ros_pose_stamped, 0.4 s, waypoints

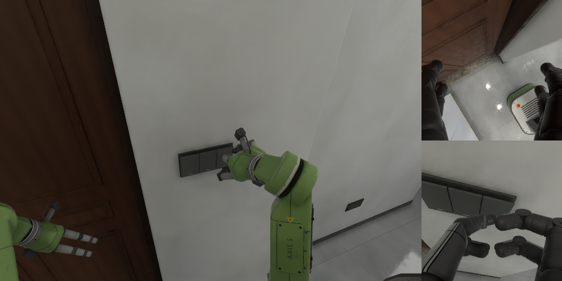R 558 -256 1358, 91 2 -42, 13 -96 23, 0, tips 0 0 147, 18 11 109, -18 11 109, -18 -11 109. L 638 231 1104, 34 -26 -90, -52 -85 5, 126, tips 18 74 147, 18 -74 147, -18 -74 147, -18 74 147. Camera 117 -31 1712, 80 -30 -52, -36 -93 0
right_pose: {position: {x: 0.5583, y: -0.2565, z: 1.3585}, orientation: {x: 0.836, y: 0.117, z: 0.533, w: 0.065}}
right_gripper: {position: 0.0000}
right_thumb: {thumb_x: 0.0003, thumb_y: 0.0004, thumb_z: 0.1468}
right_index: {index_x: 0.0184, index_y: 0.0112, index_z: 0.1086}
right_middle: {middle_x: -0.0184, middle_y: 0.0114, middle_z: 0.1085}
right_ring: {ring_x: -0.0184, ring_y: -0.0114, ring_z: 0.1086}
left_pose: {position: {x: 0.6379, y: 0.2306, z: 1.1043}, orientation: {x: 0.941, y: -0.260, z: 0.202, w: 0.082}}
left_gripper: {position: 0.1261}
left_thumb: {thumb_x: 0.0184, thumb_y: 0.0740, thumb_z: 0.1466}
left_index: {index_x: 0.0184, index_y: -0.0741, index_z: 0.1465}
left_middle: {middle_x: -0.0184, middle_y: -0.0741, middle_z: 0.1465}
left_ring: {ring_x: -0.0184, ring_y: 0.0741, ring_z: 0.1465}

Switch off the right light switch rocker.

right_pose: {position: {x: 0.5913, y: -0.2647, z: 1.3537}, orientation: {x: 0.835, y: 0.117, z: 0.533, w: 0.065}}
right_index: {index_x: 0.0184, index_y: 0.0116, index_z: 0.1086}
right_middle: {middle_x: -0.0184, middle_y: 0.0115, middle_z: 0.1090}
right_ring: {ring_x: -0.0184, ring_y: -0.0115, ring_z: 0.1090}
left_pose: {position: {x: 0.6390, y: 0.2300, z: 1.1038}, orientation: {x: 0.940, y: -0.260, z: 0.202, w: 0.082}}
